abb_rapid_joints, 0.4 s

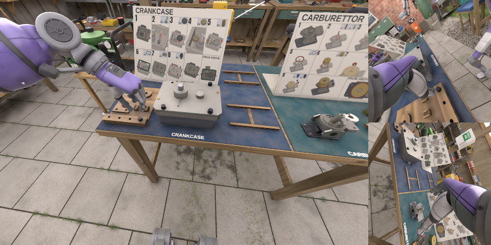R joints 80 137 -32 130 -48 45 137, 348 -386 242, 27 -32 -91, 76 65 0, 96, tips 15 -12 123, 21 106 124, 4 106 125, -13 107 122. L joints 118 68 -82 106 123 -71 -56, 452 203 77, -1 -5 -100, 0 100 -5, 13, tips 15 -27 124, 15 -66 126, 6 -43 75, -10 -40 66. Torso joints 349. Base. Camera 185 10 360, 63 8 -77, 13 -99 0
T_ROB_R: MoveAbsJ [79.7,137.2,-32.4,129.7,-48.1,45.0,137.4], vmax, fine, tool0;
T_ROB_R: g_MoveTo 96.0;
T_ROB_R: Set_thumb [15.0,-12.1,123.1];
T_ROB_R: Set_index [21.1,105.7,124.2];
T_ROB_R: Set_middle [4.0,106.3,125.3];
T_ROB_R: Set_ring [-12.5,106.7,121.6];
T_ROB_L: MoveAbsJ [118.2,68.1,-82.1,106.0,122.6,-70.7,-56.3], vmax, fine, tool0;
T_ROB_L: g_MoveTo 12.8;
T_ROB_L: Set_thumb [14.9,-27.0,124.1];
T_ROB_L: Set_index [15.2,-66.3,125.6];
T_ROB_L: Set_middle [6.2,-43.4,74.5];
T_ROB_L: Set_ring [-10.0,-40.4,66.1];
Set_torso [348.6];
Set_base [0.0,0.0,0.0];

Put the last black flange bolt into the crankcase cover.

T_ROB_R: Set_thumb [14.9,-12.0,123.1];
T_ROB_L: MoveAbsJ [116.4,68.1,-82.4,106.2,121.7,-69.3,-57.4], vmax, fine, tool0;
T_ROB_L: g_MoveTo 12.5;
T_ROB_L: Set_thumb [15.0,-27.0,124.1];
T_ROB_L: Set_index [15.0,-66.4,125.6];
T_ROB_L: Set_middle [6.1,-43.3,74.5];
T_ROB_L: Set_ring [-10.0,-40.4,66.2];
Set_base [0.0,0.1,0.0];
